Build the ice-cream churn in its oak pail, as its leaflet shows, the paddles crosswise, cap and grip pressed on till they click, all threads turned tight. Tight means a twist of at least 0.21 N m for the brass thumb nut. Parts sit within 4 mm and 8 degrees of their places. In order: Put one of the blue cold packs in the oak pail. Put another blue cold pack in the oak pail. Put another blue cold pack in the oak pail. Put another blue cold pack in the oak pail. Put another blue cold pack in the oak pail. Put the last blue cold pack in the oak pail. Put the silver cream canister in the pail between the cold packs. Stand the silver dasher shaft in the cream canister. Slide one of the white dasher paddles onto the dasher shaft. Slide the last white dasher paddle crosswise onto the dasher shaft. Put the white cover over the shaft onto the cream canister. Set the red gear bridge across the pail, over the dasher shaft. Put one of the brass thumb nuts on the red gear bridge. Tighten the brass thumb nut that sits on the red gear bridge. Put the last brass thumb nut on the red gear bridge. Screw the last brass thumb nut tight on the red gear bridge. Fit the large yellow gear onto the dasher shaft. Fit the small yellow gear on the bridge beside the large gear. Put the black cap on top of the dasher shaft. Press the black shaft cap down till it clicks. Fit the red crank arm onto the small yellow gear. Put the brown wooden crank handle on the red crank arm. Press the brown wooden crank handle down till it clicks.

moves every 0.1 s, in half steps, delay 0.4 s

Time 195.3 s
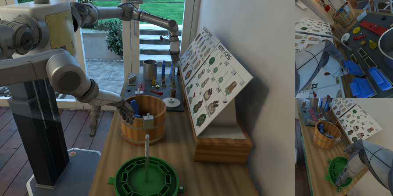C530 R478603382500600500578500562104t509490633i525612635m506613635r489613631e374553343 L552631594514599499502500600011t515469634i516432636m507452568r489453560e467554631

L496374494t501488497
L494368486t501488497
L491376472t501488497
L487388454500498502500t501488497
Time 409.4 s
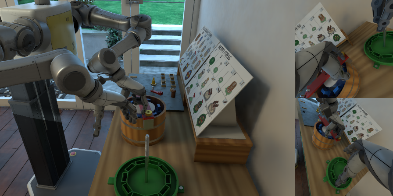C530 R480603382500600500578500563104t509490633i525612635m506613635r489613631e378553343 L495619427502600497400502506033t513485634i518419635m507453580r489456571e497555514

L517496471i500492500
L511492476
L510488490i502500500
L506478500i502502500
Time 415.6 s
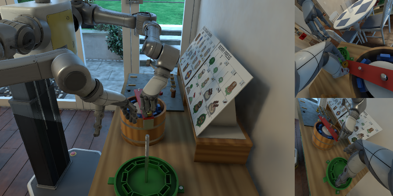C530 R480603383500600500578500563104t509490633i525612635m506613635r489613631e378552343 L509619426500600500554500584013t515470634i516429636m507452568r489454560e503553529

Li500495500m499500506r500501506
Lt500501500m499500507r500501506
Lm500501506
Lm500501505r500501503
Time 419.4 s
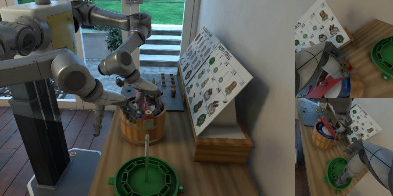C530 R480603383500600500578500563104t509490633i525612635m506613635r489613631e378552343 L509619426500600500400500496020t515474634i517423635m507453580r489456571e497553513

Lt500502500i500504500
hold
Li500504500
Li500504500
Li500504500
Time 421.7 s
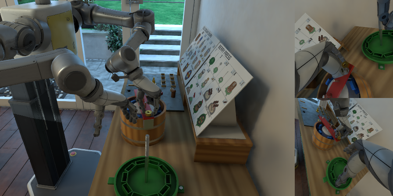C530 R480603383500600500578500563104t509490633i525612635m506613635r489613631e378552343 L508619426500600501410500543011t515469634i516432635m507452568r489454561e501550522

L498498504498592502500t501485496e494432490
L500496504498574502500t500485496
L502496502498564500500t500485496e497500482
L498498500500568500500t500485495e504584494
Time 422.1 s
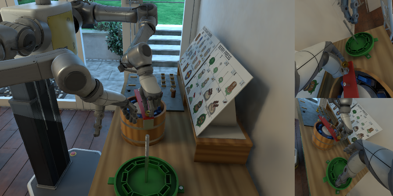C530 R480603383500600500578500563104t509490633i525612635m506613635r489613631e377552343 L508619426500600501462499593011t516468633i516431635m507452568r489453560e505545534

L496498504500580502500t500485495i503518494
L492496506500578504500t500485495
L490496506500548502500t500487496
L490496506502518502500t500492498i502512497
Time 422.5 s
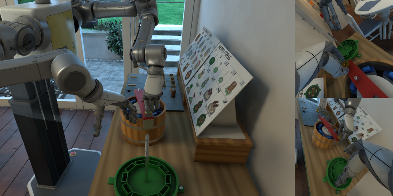C530 R480603382500600500578500563104t509490633i525612635m506613635r489613631e377552343 L509619426501600500509499600010t516468634i516431635m507452568r489453560e504535532

Lt500497500i500502500
Lt500499500i500499500
Lt500499500i500499500
Lt500499499i500499499
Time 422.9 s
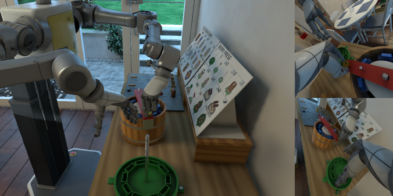C530 R481603382500600500578500563104t509490633i525612635m506613635r489613631e377552343 L509619426501600499554500584010t516468633i516431635m507452568r489453560e503552529

Lt500500499
Lt499503499i500496500
Lt499508500i500492500m500501505r500502504
Lt498509501m500501506r500501506
Lt499506501m500500506r500501506
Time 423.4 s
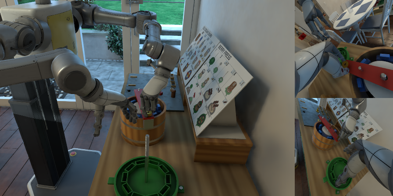C530 R480603383500600500578500563104t509490633i525612635m506613635r489613631e377552343 L509619426500600500555500584013t515469634i516428635m507452568r489453560e503552529

Lm500500507r500501506
Lm500500506r500501505
Lr500501504
hold
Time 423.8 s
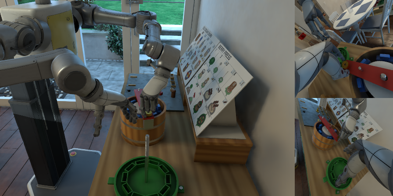C530 R480603383500600500578500563104t509490633i525612635m506613635r489613631e377552343 L509619426500600500554500584024t514477634i516421635m507453573r489455565e503552529

Lm500500501
hold
L498496502500496500500
L498488502498484500500
L498480504498466498500
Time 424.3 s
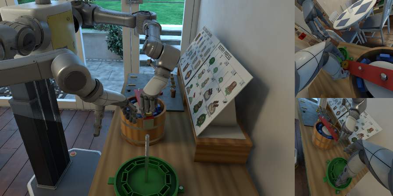C530 R480603383500600500578500563104t509490633i525612635m506613635r489613631e377552343 L509619426500600500554500584026t514478634i516420635m507453579r489456571e503552529

L498474504500444498500
L498470504500428500500
L496474504500424500500e499430518
L494480502500426500500e503496520
L494486500498426500500e509574522
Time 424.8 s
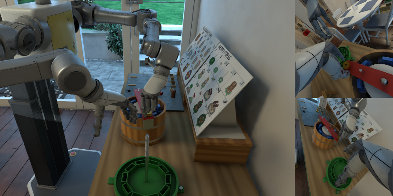C530 R480603383500600500578500563104t509490633i525612635m506613635r489613631e377552343 L509617426500600500544500590026t514478634i516420635m507453580r489456571e504549532

L498488502498416500500e504598510
L500490504498408500500
L498492502498434498500
hold
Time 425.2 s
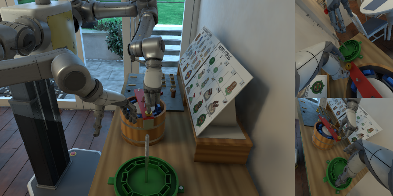C530 R480603383500600500578500563104t509490633i525612635m506613635r489613631e377552343 L509613426500600501500499600026t514478634i516420635m507453580r489456571e505537536

hold
L500500504500500500500
hold
Lt499503501i501496502m499500504
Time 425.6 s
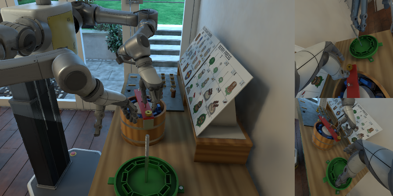C530 R480603383500600500578500563104t509490633i525612635m506613635r489613631e377552343 L509610426500600499442500581026t514478634i516420635m507453580r489456571e505551536

Lt498512502i501486502m499499519
Lt496523501i504480502m498479543
Lt496527499i507475499m498444550
Lt497520497i507481497m500443534
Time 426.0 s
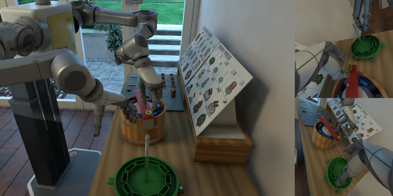C530 R480603383500600500578500563104t509490633i525612635m506613635r489613631e378552343 L509610426500600499440501580026t514478634i516420635m507453580r489456571e505552536

Li506489497m502455512
Lm502480501
hold
L498498502500498500500t501496501i500497499m500502500
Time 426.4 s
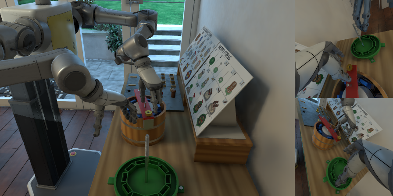C530 R480603383500600500578500563104t509490633i525612635m506613635r489613631e377552343 L508610426500600500440500580067t510499635i520399637m505434623r489456571e505552536

L498500502500492500500t501493501i500500499m500508500
L498502502500484500500t502490501i500503499m500511500
L498502502500478500500t502489500i500506499m500511500
L498502504500476500500t502490500m500511500
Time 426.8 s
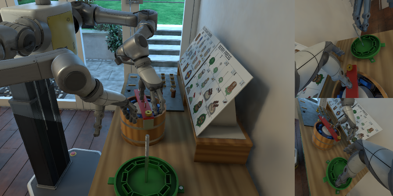C530 R480603383500600500578500563104t509490633i525612635m506613635r489613631e377552343 L508610426500600500440500580104t509510633i525392636m506388636r489456571e505552536

L498502504500478500500t502490500i500506499m500511500
L498504502500478500500t502490500i501508500m500511500
L498502502500476500500t502489500i501510500m500511500
L498502502500474500500t502490500i500511500m500511500
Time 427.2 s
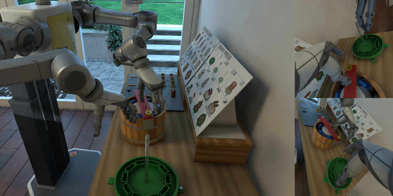C530 R480603383500600500578500563104t509490633i525612635m506613635r489613631e377552343 L509611426500600500432500573085t510500634i525397636m506399636r489456571e504553534

L498508502500452498500t502490500i500511500m500505500e488506459
L498514502500428498500i500511500m500505500
L496514502502434500500t500498500i500505500
L496514502502454500500t500498500i500505500
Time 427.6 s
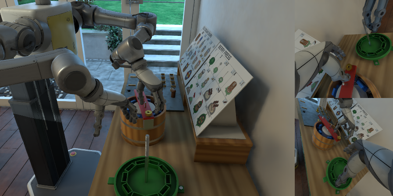C530 R480603383500600500578500563104t509490633i525612635m506613635r489613631e378552343 L509612426500600500421500561061t512487634i526406636m506413636r489456571e503555531

L498512502500476498500t500496499m500503499
L498510504500490498500t500501500i500502500m501501500
L500508504t500498500i500502500m500502500
L498508502t500501501i500501500m500499500
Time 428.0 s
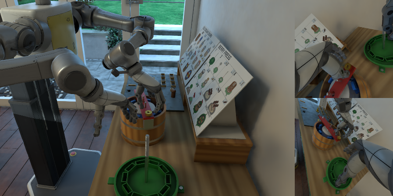C530 R480603383500600500578500563104t509490633i525612635m506613635r489613631e378552343 L508614426500600499403500525042t514478634i526419636m506420636r489456571e500558521

L498510502500500500500
L498508502t500499500i500502500m500502500
L498504502t501496500i500505500m500505500
Lt501494500i500506500
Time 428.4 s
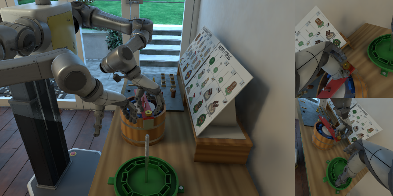C530 R480603383500600500578500563104t509490633i525612635m506613635r489613631e378552343 L509617426500600500401500513039t514477634i526421636m507422635r489456571e499560518

Li500506500m500505500
Lt501495500i500506500m500505500
Lt501495500i500506500m500505500
Lt500500499i500506500m500505500
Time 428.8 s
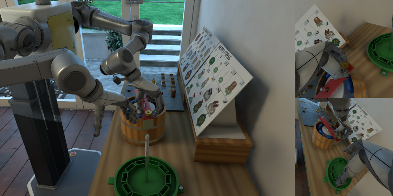C530 R480603383500600500578500563104t509490633i525612635m506613635r489613631e378552343 L509619426500600500401500513035t514475634i526424636m506424635r489456571e498561518

Lt500501500m500505500
Li500501500m500502500
Lt502483496i498508497m500505497r500500499
Lt504467489i497515494m500511494r500500497
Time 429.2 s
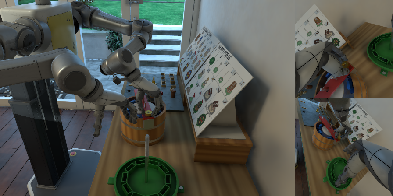C530 R480603383500600500578500563104t509490633i525612635m506613635r489613631e378552343 L508619426500600500401500513023t515470635i526432636m506431635r489456571e498561518

Lt504464486i497517493m499514493
Lt504468488m499513494r500500497
Lt504465485i497519493m499515493r500500497
Lt505461483i496521492m500516492r500500497
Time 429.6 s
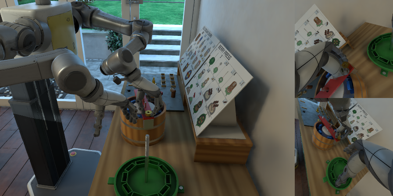C530 R480603383500600500578500563104t509490633i525612635m506613635r489613631e378552343 L509619426500600500401500513020t515470634i526434636m507434635r489456571e498561518

Lt505460481i496522491m500517492r500499497
Lt505460481r500499497
L500498502500502500500t505460481r500499497
L498498502500514500500t505460481r500499497
